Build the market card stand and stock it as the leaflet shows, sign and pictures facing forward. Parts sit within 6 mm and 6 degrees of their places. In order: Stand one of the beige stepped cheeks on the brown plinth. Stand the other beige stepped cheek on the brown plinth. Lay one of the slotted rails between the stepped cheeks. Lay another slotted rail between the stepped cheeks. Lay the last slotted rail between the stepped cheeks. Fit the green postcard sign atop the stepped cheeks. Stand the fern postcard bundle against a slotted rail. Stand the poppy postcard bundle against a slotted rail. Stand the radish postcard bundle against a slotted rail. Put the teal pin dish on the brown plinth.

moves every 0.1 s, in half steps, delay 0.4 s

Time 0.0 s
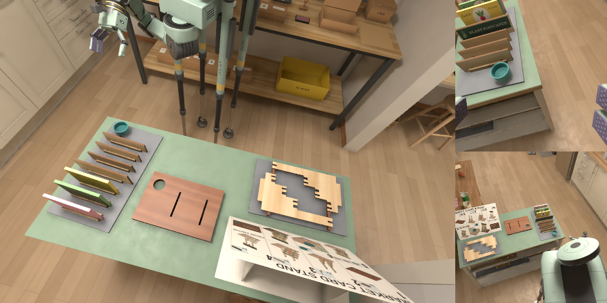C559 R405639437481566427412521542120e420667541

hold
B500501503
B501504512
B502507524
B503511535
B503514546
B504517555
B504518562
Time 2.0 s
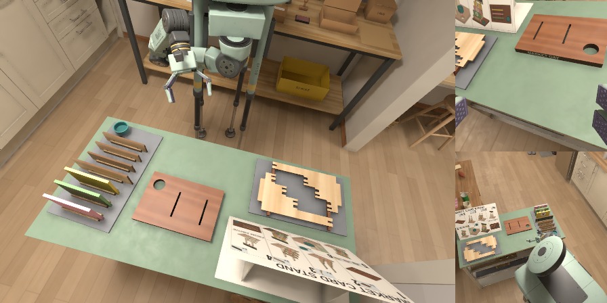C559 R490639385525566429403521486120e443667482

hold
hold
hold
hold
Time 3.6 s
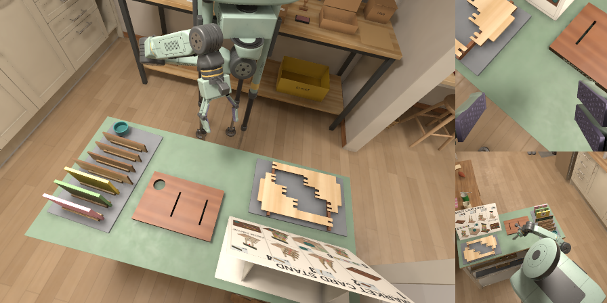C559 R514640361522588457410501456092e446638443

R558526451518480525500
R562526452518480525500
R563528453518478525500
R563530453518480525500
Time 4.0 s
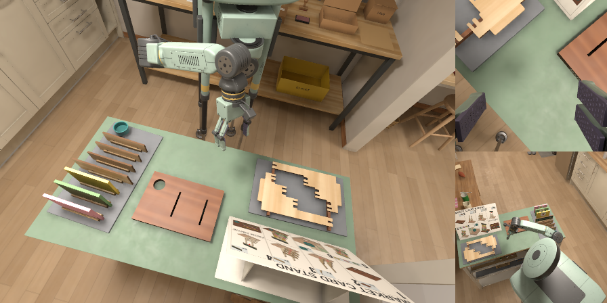C559 R525645349510596473419492442092e452623420

R568534453518480525500
R569534455518480525500
R567534455518480525500
R568532453518478525500
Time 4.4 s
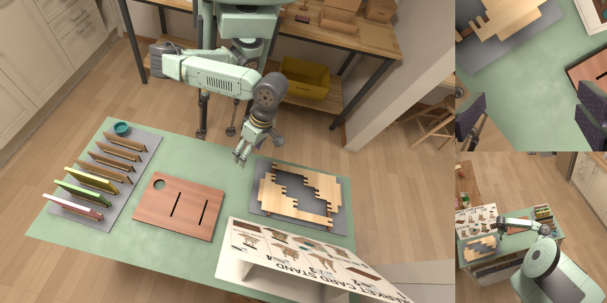C559 R538651339494599488432488428092e467613398

R570534454518478523500
R570536454518478523500e626512445
R568534453518480525500e633508459
R568534453518480525500e642514467
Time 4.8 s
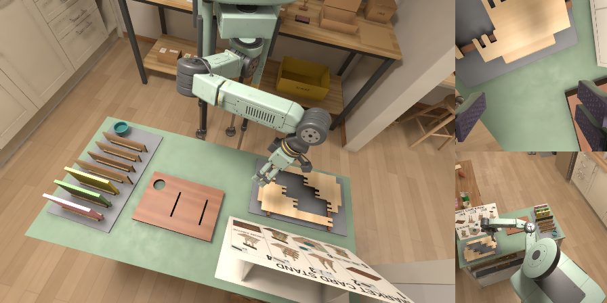C559 R553658328476597501446488417092e490610379

R567534455516478524500e645516481
R564534456517480522500e651516497
R555530463514482519500e640518507
R543524470509486515500e616524512
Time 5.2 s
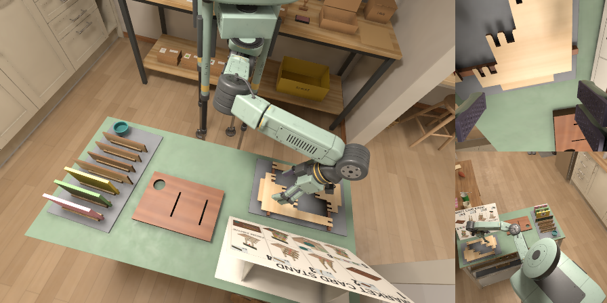C559 R568665318457590510462493408092e518612367

R522514483505492509500e567518511
R508508492501496503500
hold
hold
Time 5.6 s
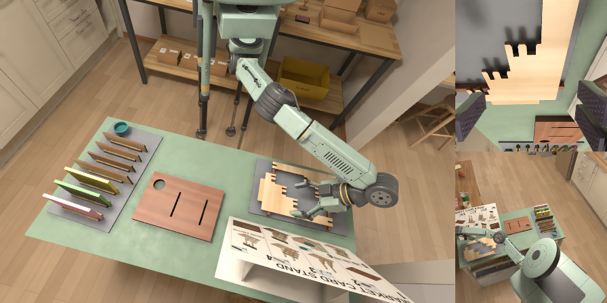C559 R582672309442580514476500403092e551616365

hold
hold
R497500501
hold
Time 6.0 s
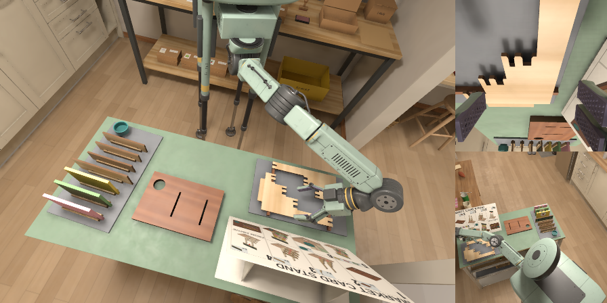C559 R583673307440579514478500402092e560619366

hold
hold
R498520499
R496538498
R498542499
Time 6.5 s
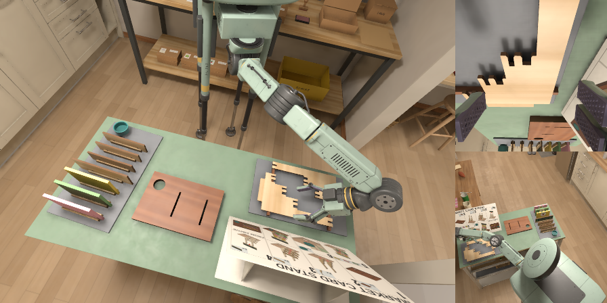C559 R583673307440579514478500402092e559618366

R500538500
R499530502
R500522500
R500512500
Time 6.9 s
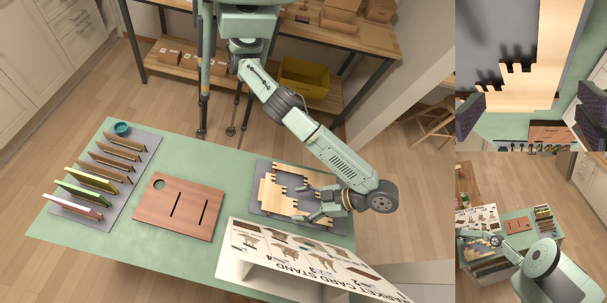C559 R583677307440579514478500402092e559620365

hold
hold
R500500500500500500463
hold
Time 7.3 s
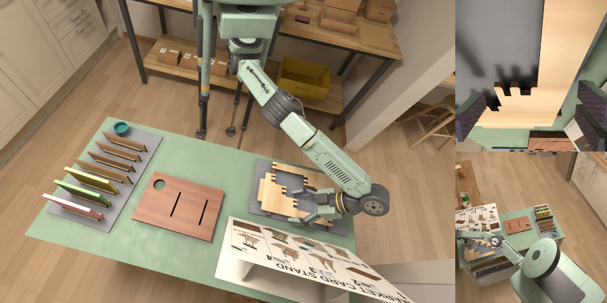C559 R583684307440579514478500402092e558623364

hold
hold
hold
R500500500
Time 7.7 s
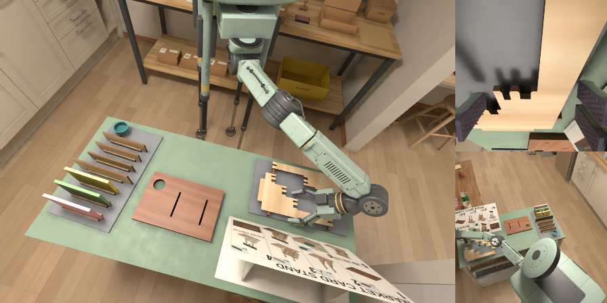C559 R583684308440579514478500402089e558623364

hold
hold
R500496500
R500478500
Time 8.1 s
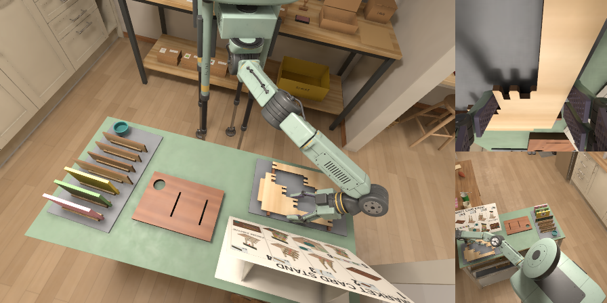C559 R583684307440579514478500402069e558623364

R501458498499500497500
R505450498497500488500
R510452496495502476500
R514458493494502469500
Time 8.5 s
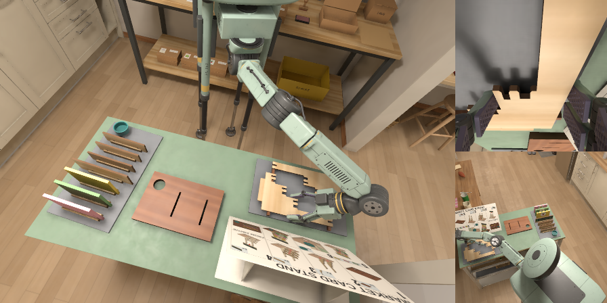C559 R583683307440579514478500402069e558623364

R514460493493500466500
R514464493491500466500
R516466494491502464500
R516470494491502464500
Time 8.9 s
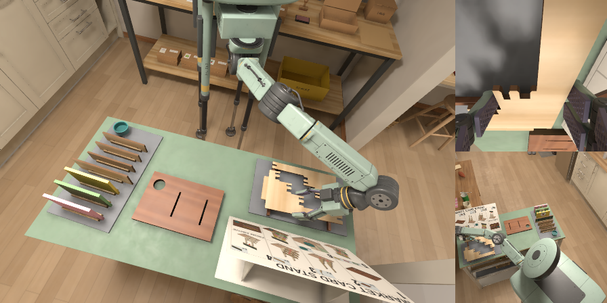C559 R584673307450586511477500403069e554617365

R514472493491500464500
R513474495493500465500e429500503
R513474495493502465500e425522497
R511478494493502465500e427534493
